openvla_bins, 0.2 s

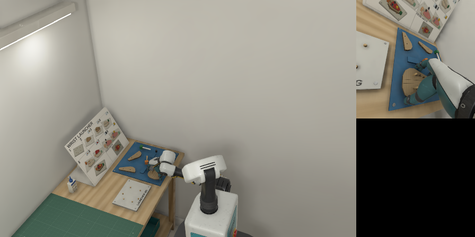R -139 329 1962, -2 80 60, -67 -46 59, 92, tips 15 -6 124, 24 101 126, 6 101 125, -10 41 66, -21 39 59. Base. Camera 1450, 1 -80 -59

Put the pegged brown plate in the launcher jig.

128 129 129 128 128 128 223 128 129 128 128 127 128 128 126 128 128 128 128 128 128 128 128 128 128
